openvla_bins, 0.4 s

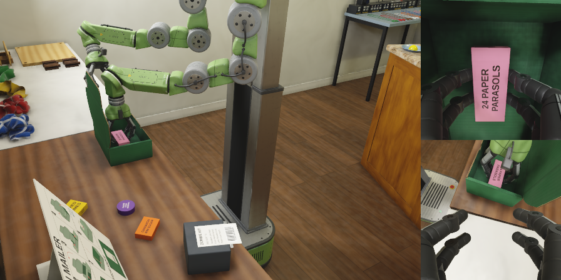R -456 -228 1643, 28 96 -10, -70 12 -70, 59, tips 18 -38 147, 18 38 147, -18 38 146, -18 -37 147. L -361 -12 1550, -2 87 49, 89 -21 41, 39, tips 18 26 147, 18 -29 146, -18 -28 146, -18 27 146. Base. Camera 800, 3 -87 -50

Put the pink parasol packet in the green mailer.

128 128 128 128 128 128 121 128 128 128 128 128 128 128 128 128 128 128 128 128 131 130 128 128 128 49 128 128 128 128 128 128 128 128 128 128 128 128 128 128 128
